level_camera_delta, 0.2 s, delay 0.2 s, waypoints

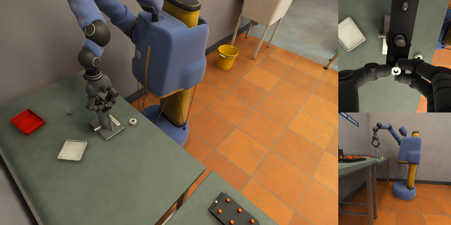R -277 691 626, 0 100 1, 65 -1 76, 8, tips 0 -17 158, 15 13 160, -15 14 160. Base. Camera 1697, 3 76 65, 100 -4 0

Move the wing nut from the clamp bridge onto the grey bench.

R499501500500500500492t500504498i500497499m500497499
